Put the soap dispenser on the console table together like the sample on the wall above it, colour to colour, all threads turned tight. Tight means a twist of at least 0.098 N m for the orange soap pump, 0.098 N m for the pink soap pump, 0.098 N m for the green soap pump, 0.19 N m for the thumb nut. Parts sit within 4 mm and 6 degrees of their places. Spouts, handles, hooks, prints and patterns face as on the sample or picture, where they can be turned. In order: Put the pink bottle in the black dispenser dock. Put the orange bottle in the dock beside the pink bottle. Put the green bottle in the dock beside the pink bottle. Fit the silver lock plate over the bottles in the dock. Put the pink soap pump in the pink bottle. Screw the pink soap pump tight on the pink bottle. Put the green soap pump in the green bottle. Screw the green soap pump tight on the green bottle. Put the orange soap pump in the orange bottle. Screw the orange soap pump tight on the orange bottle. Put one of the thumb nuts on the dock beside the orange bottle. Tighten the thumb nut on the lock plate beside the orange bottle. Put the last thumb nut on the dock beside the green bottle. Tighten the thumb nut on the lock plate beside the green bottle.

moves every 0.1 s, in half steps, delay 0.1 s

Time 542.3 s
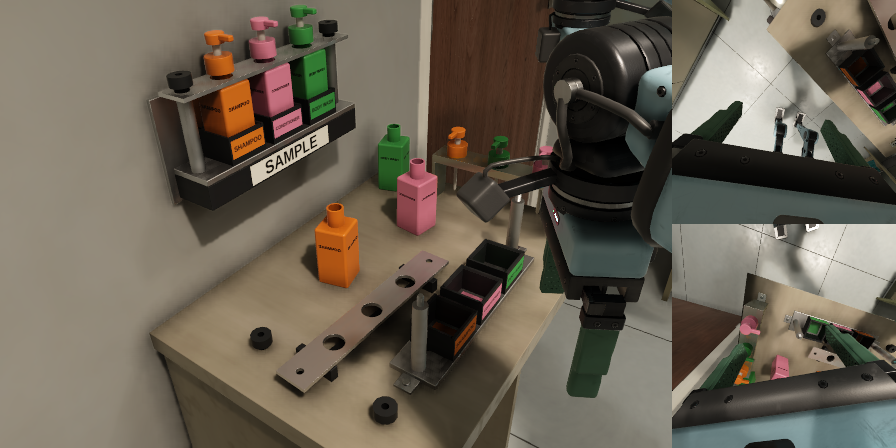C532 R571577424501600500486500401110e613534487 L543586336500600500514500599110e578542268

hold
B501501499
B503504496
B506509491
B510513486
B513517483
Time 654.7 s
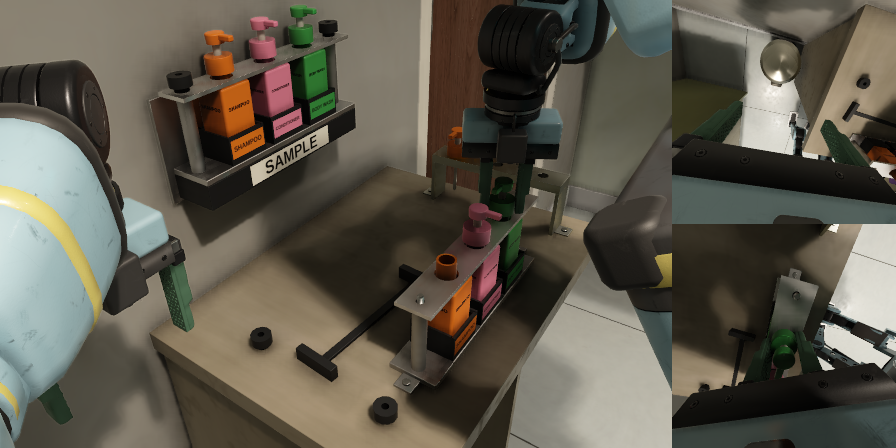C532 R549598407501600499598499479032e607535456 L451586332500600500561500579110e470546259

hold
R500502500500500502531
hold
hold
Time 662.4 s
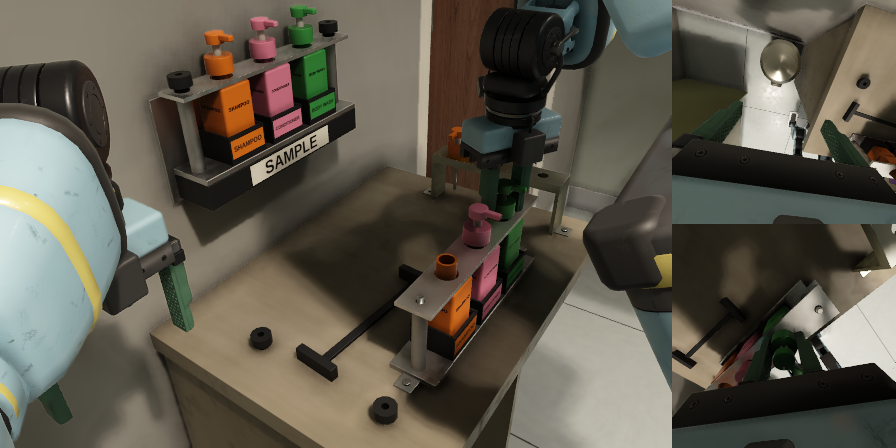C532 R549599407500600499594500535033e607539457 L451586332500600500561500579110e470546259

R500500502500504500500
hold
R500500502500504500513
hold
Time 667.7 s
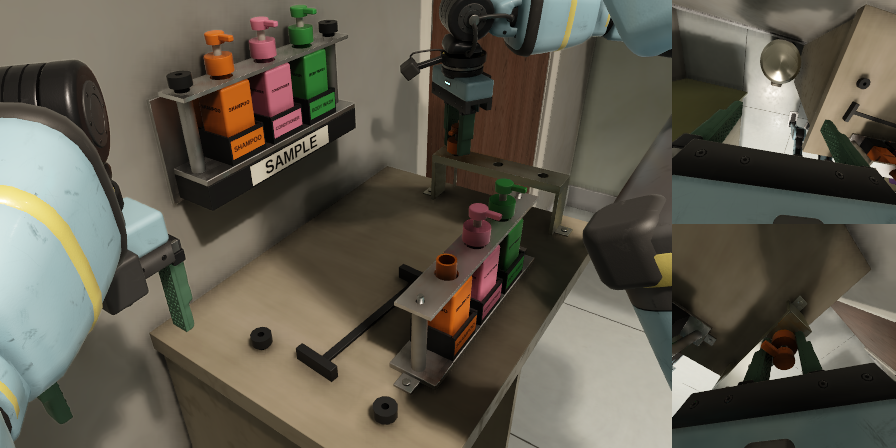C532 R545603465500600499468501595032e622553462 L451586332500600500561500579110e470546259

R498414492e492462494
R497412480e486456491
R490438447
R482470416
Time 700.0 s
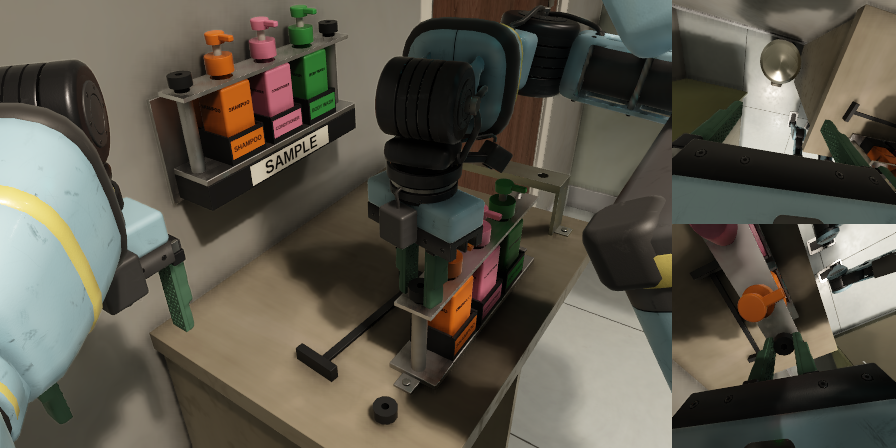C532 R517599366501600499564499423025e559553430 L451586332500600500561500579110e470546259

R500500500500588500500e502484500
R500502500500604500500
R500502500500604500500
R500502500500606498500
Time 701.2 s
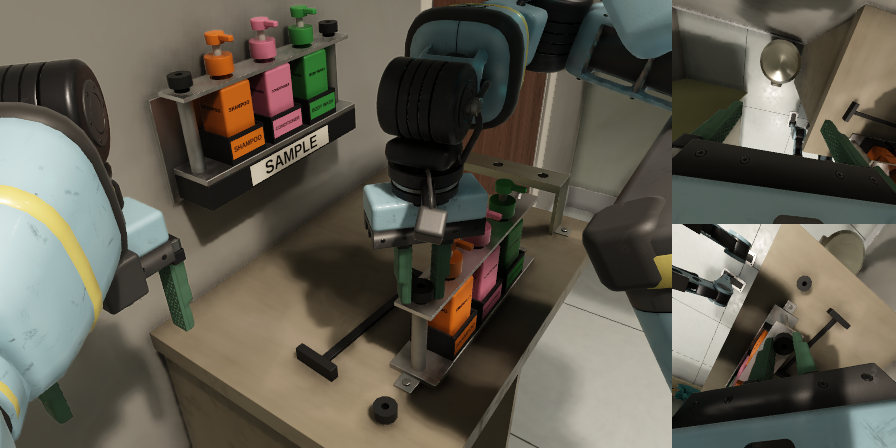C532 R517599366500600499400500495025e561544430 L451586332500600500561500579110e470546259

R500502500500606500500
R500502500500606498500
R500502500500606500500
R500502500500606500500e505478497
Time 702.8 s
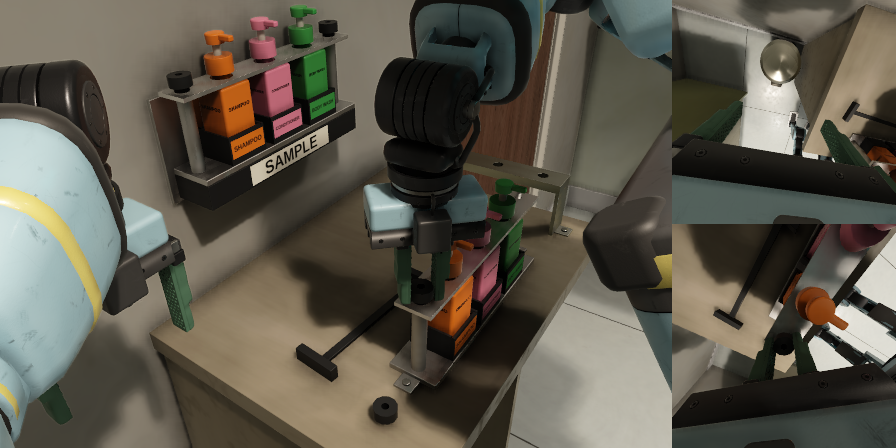C532 R517599366501600500600499501025e565524423 L451586332500600500561500579110e470546259

hold
hold
hold
R500500500500500500500
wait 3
R500500500500500500512
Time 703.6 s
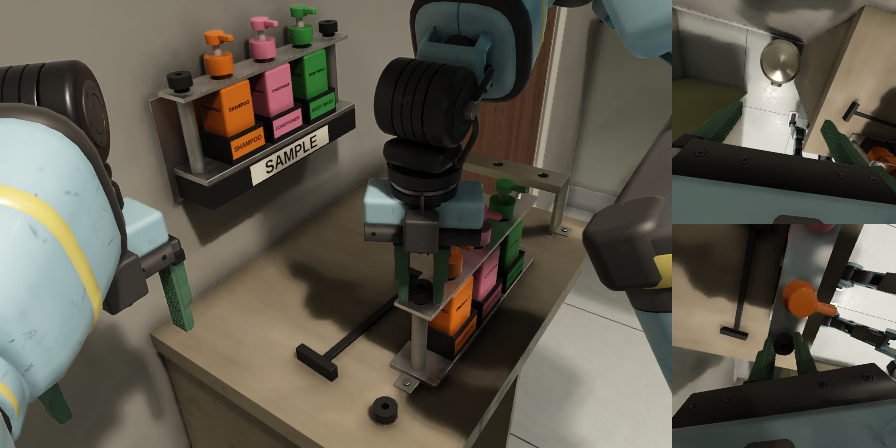C532 R517599366501600500598499482025e565522422 L451586332500600500561500579110e470546259

hold
hold
hold
R500500500500482500500
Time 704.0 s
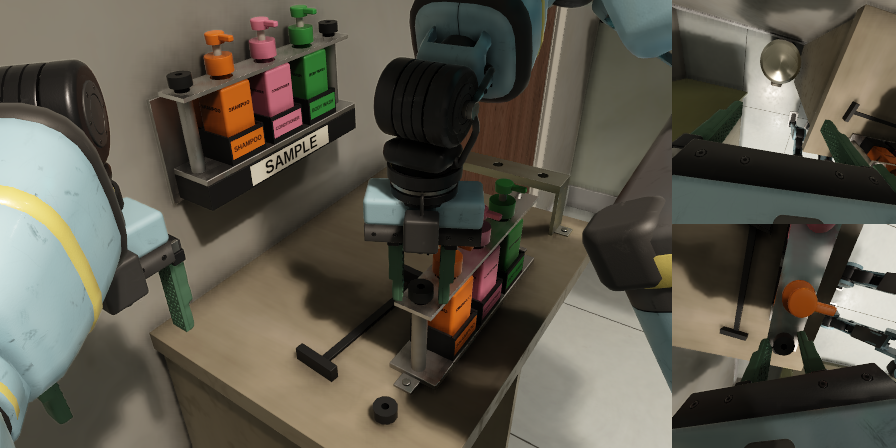C532 R517599366501600500598499482037e565522422 L451586332500600500561500579110e470546259

R500502500498440500500
R500502500498406500500
R500502502500396500500
R500500500500394500500
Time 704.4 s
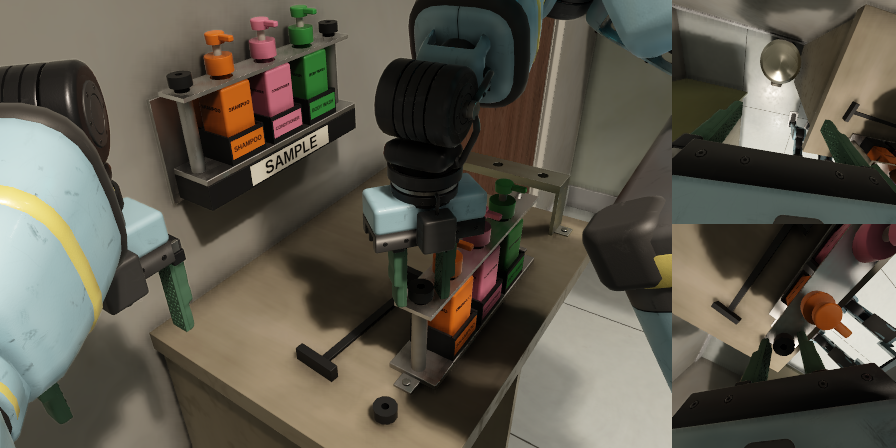C532 R517599366501600499595500531037e565526424 L451586332500600500561500579110e470546259

R500500500500394500500
R500500500500394502500e496522509
R500500500500394502500
R500500500500394500500
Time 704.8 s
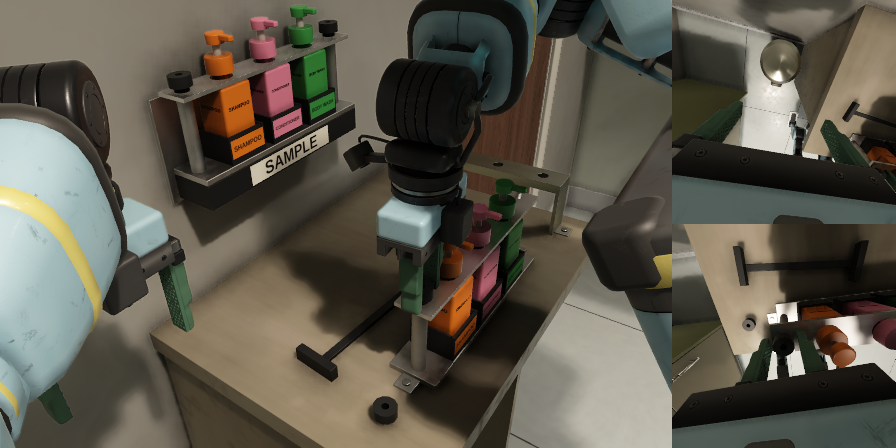C532 R517599366500600499543501590037e563532427 L451586332500600500561500579110e470546259

R500500500500394500500
R500500500500394500500
R500500500500394500500e497516505
R500500500500394500500
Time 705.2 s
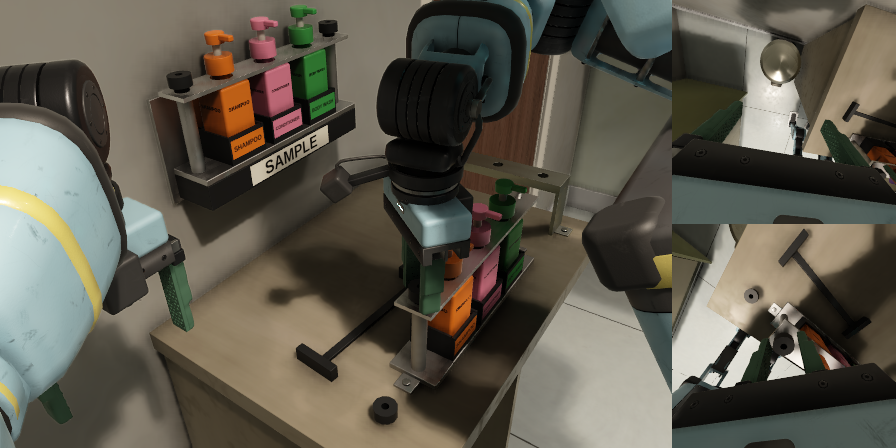C532 R517599366500600499465501594037e562538428 L451586332500600500561500579110e470546259

R500500500500394500500
R498502500500394500500
R498500500500394500500
R500500500498392500500
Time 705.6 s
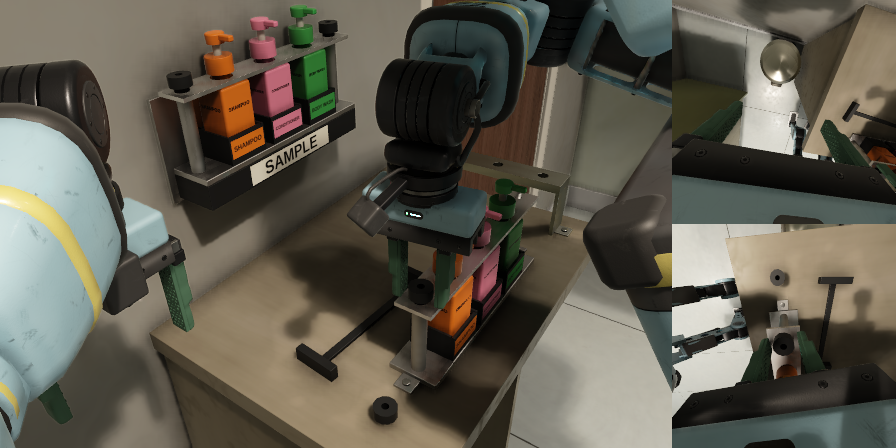C532 R517599366501600499408501540037e561543429 L451586332500600500561500579110e470546259

R502500500498394500500e499516504
R500500500500394502500
R500500500500394502500
R500500498500394500500
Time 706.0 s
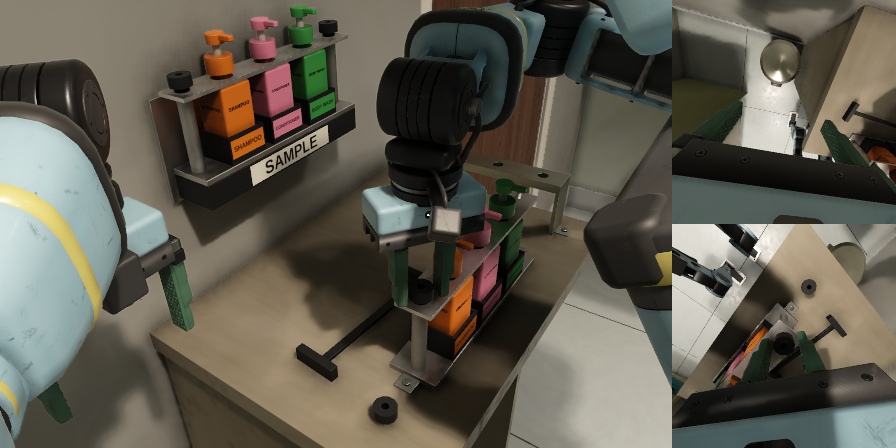C532 R517599366500600499408500462037e561546430 L451586332500600500561500579110e470546259

R500500500500394500500
R500500500500392500500e498508500
R500500500500392502500
R500500500500394502500
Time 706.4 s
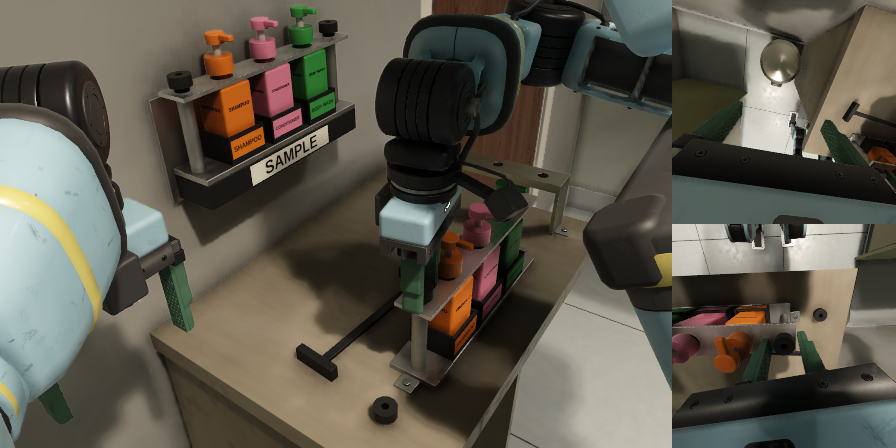C532 R517599366501600498464499407037e560550430 L451586332500600499561500579110e470546259

R500500500500394500500
R500500498500394500500
R500500498502394501500
R500502500502410501500
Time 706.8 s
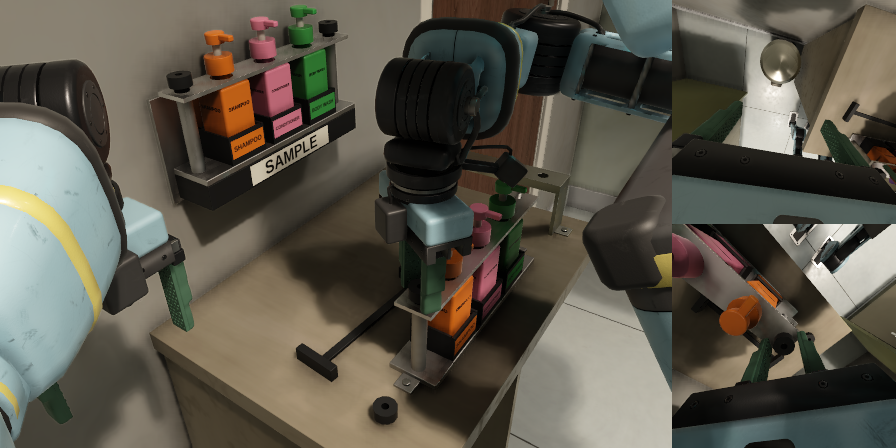C532 R517599366501600499542498409037e559553430 L451586332500600500561500579110e470546259

R500500500500450500500
hold
hold
R500500500500500500485
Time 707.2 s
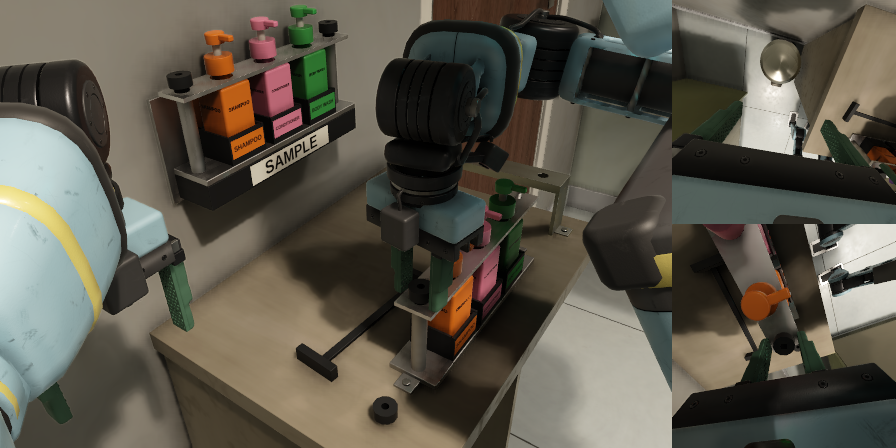C532 R517599366501600499568499427037e559554430 L451586332500600500561500579110e470546259

hold
hold
hold
R500500500500518500500e500492498
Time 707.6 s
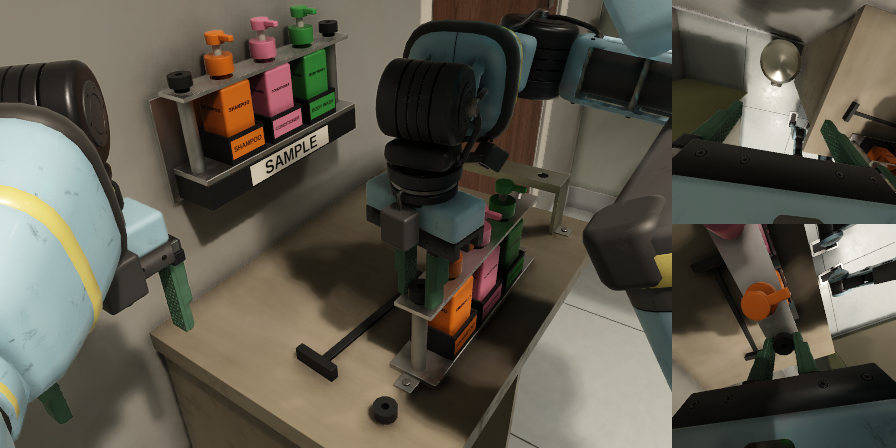C532 R517599366501600499569499427026e559554430 L451586332500600500561500579110e470546259

R500500500500558500493
R500500500500592498504
R500500500500604498500
R500502500500606498500e505482503
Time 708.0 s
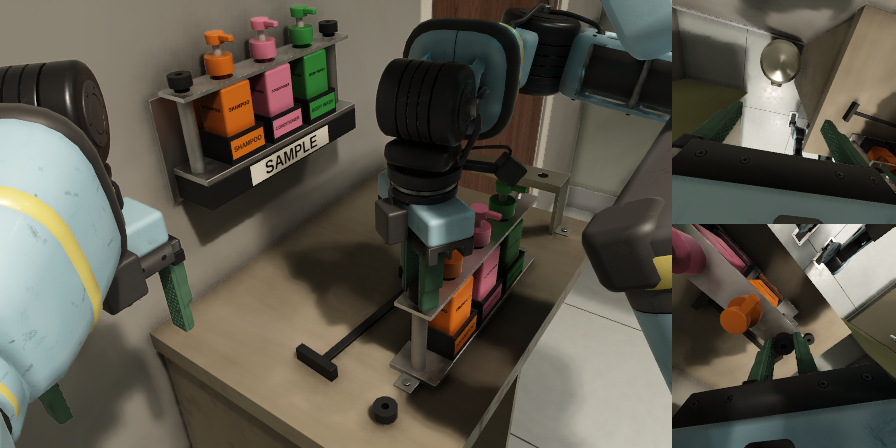C532 R517599366501600499526499403026e559553430 L451586332500600500561500579110e470546259

R500502500500606498500
R500502500500608498500
R500502500500606498500
R500502500500606500500
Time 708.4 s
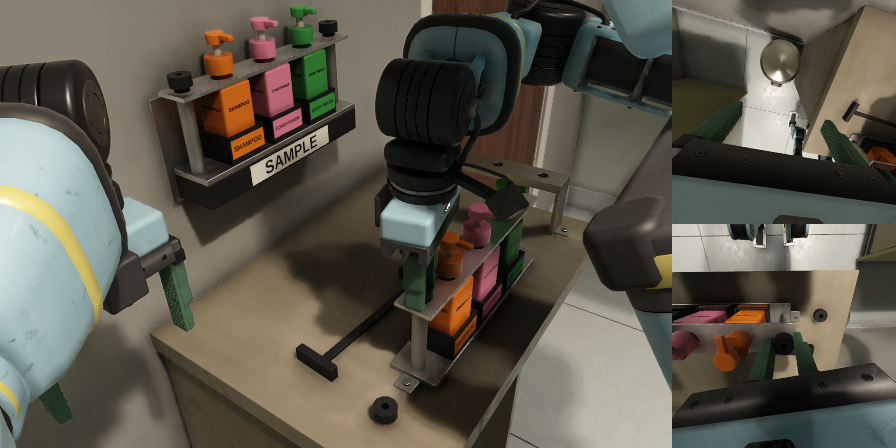C532 R517599366501600499448500414026e560549430 L451586332500600500561500579110e470546259

R500502500500606500500
R500502500500608500500
R500502500500606500500e504482499
R500502500500606500500
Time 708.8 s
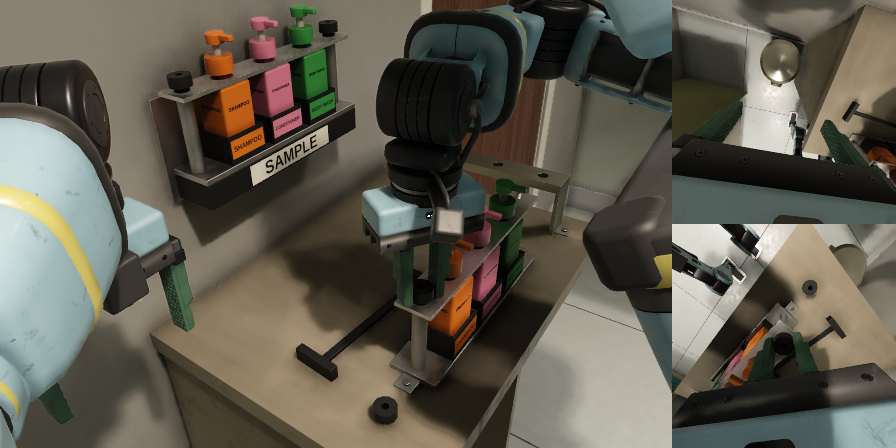C532 R517599366501600499403500478026e560547430 L451586332500600500561500579110e470546259

R500502500500608500500
R500502500500608500500e503480497
R500502500500606500500
R500502500500606500500
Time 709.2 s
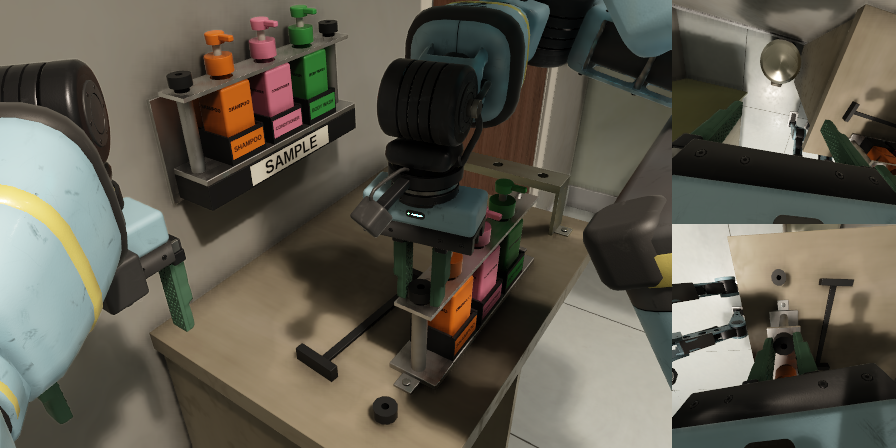C532 R517599366500600499417501555026e561543429 L451586332500600500561500579110e470546259

R500502500500606500500e505478497
R500502500500606500500
R500502500500606500500
R500502500500606500500
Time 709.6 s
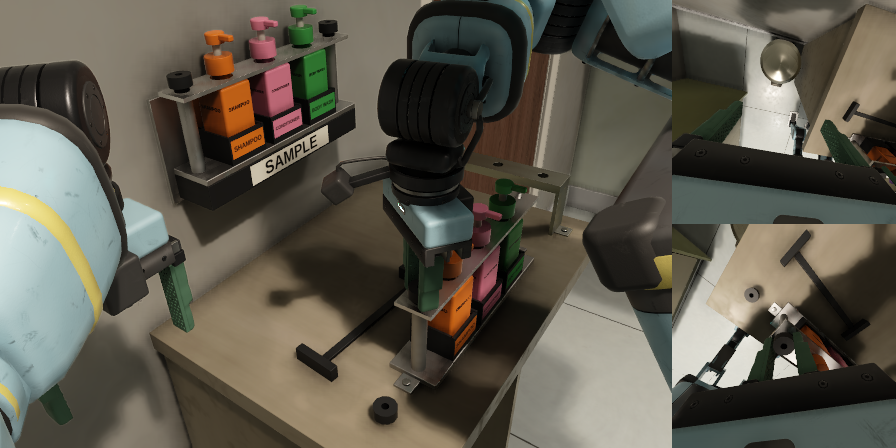C532 R517599366500600500482500598026e562538428 L451586332500600500561500579110e470546259

R498502500500606500500e504476493
R498502500498606500500
R498502500498606500500
R498502500500606500500e505472488
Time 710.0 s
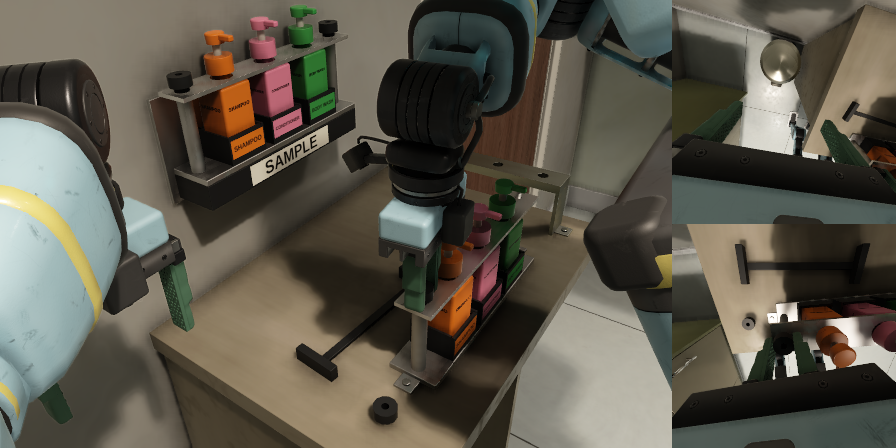C532 R517599366500600500558500582026e563533427 L451586332500600500561500579110e470546259

R498502500500608500500
R500502502500608500500
R500502502500606500500
R500502502500590500500
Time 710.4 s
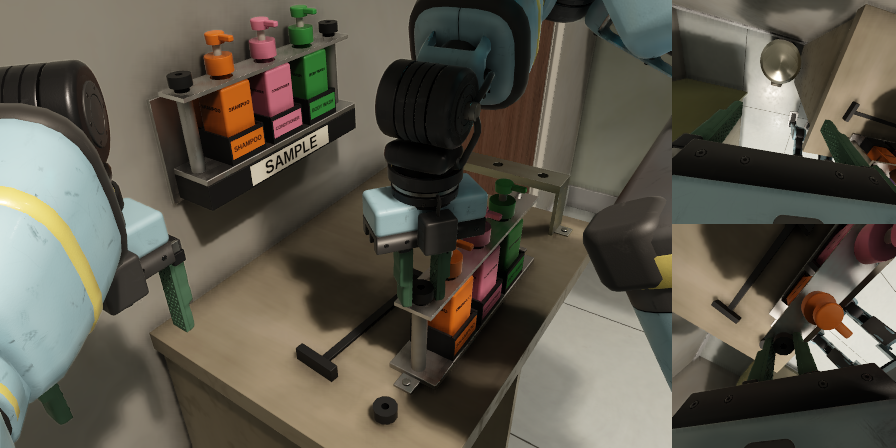C532 R517599366501600500599499515026e564527424 L451586332500600500561500579110e470546259

R500502502500550500500
hold
hold
R500500500500500500500
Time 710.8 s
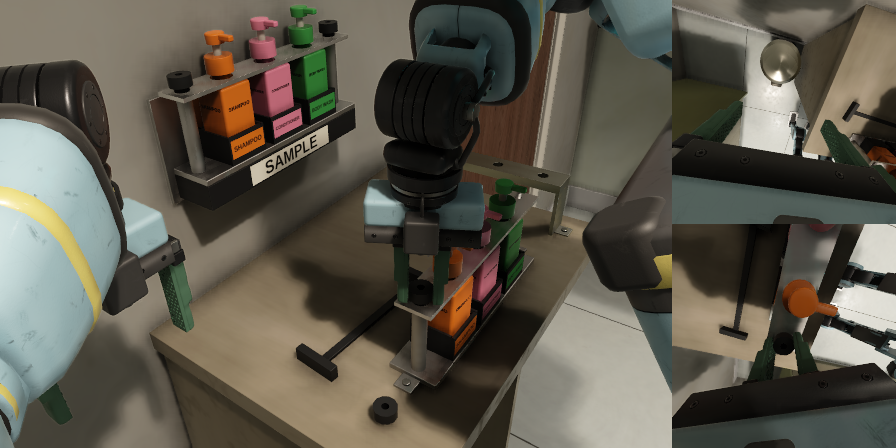C532 R517599366501600500598499482026e565524423 L451586332500600500561500579110e470546259

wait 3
R500500500500498500511
hold
R500500500500500500500
hold
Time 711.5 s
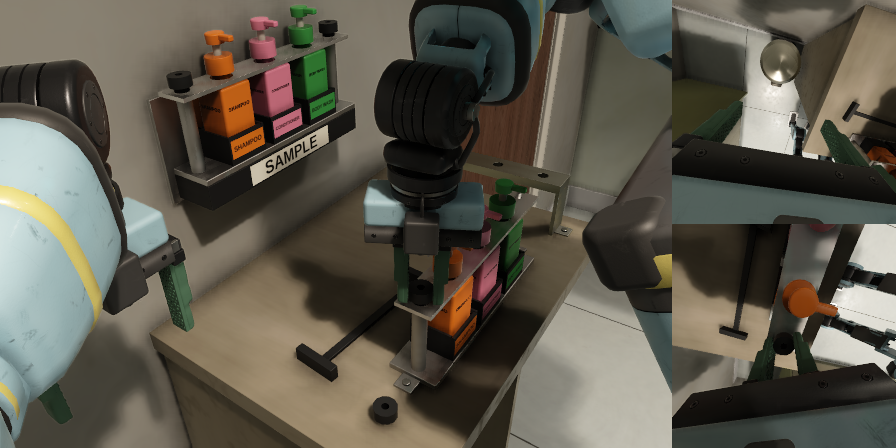C532 R517599366501600500598499483026e565524423 L451586332500600500561500579110e470546259

hold
hold
hold
R500500500500472500500
R500502502500428500500
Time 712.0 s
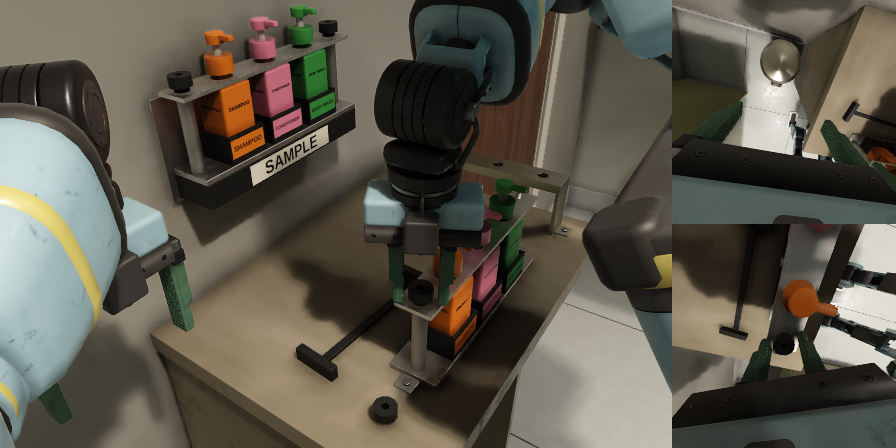C532 R517599366501600500598499482037e565524423 L451586332500600500561500579110e470546259

R500502502500402500500
R500502500498394500500
R500500500500394500500
R500500502500394500500
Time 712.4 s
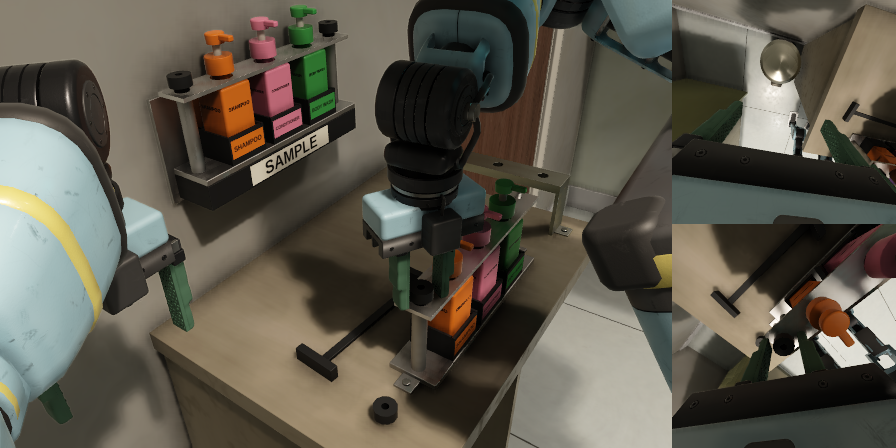C532 R517600366501600499589500546037e564530426 L451586332500600500561500579110e470546259

R500500500500394500500e498520511
R500500500500394500500
R500500500500392502500
R500500500498392500500
